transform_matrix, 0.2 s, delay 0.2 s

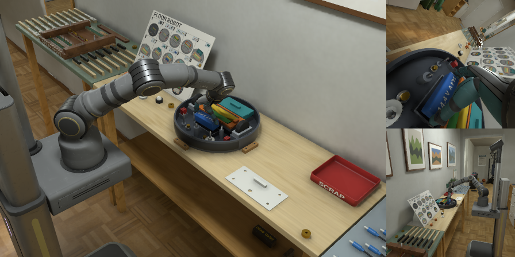R 526 -68 69, 14 -6 -99, -1 100 -6, 81, tips 13 -16 100, 18 93 102, 4 92 104. Base. Camera -317 -985 922, 52 62 -59, 76 -65 1
matrix: -0.990 -0.006 0.139 0.526 -0.014 0.998 -0.056 -0.068 -0.138 -0.058 -0.989 0.069; gripper: 0.081; thumb: 0.013 -0.016 0.100; index: 0.018 0.093 0.102; middle: 0.004 0.092 0.104
base: 0.000 0.000 0.000

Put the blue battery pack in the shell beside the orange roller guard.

matrix: -0.994 -0.012 0.111 0.526 -0.019 0.998 -0.058 -0.068 -0.110 -0.060 -0.992 0.061; thumb: 0.011 -0.008 0.102; index: 0.018 0.079 0.106; middle: 0.005 0.083 0.105
